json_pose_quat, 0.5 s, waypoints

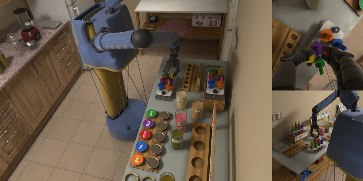R 573 -33 170, -11 -3 -99, -72 -69 10, 24, tips 0 -24 177, 15 23 178, -15 22 178. Base. Camera 1188 -1379 1397, -44 59 -68, 86 50 -11
{"arm": {"position": [0.573, -0.033, 0.170], "rotation": [0.034, 0.918, -0.392, -0.044], "gripper": 0.024, "thumb": [0.000, -0.024, 0.177], "index": [0.015, 0.023, 0.178], "middle": [-0.015, 0.022, 0.178]}, "base": [0.000, 0.000, 0.000]}

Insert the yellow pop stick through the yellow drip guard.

{"arm": {"position": [0.592, -0.024, 0.195], "rotation": [0.027, 0.848, -0.528, -0.050], "gripper": 0.025, "thumb": [0.000, -0.025, 0.177], "index": [0.015, 0.022, 0.178], "middle": [-0.015, 0.023, 0.178]}, "base": [0.000, -0.001, 0.000]}
